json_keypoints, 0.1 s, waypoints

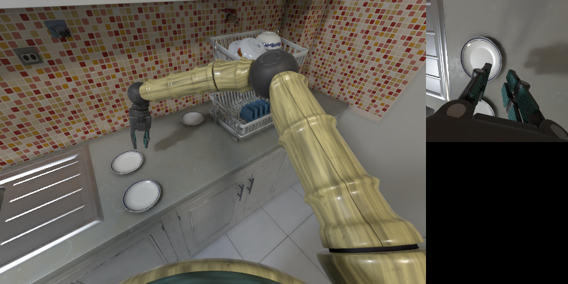R 727 318 965, -11 24 -97, 38 -89 -26, 33. Base. Camera 134 -2 1495, 74 -1 -67, -2 -100 0
{"arm": {"points": [739.5, 289.8, 1081.1, 716.7, 341.8, 972.1, 737.0, 294.8, 958.3]}, "base": [0.0, 0.0, 0.000]}

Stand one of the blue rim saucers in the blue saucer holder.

{"arm": {"points": [732.0, 300.5, 1027.1, 709.0, 352.4, 918.1, 729.3, 305.3, 904.3]}, "base": [0.0, 0.0, -0.001]}
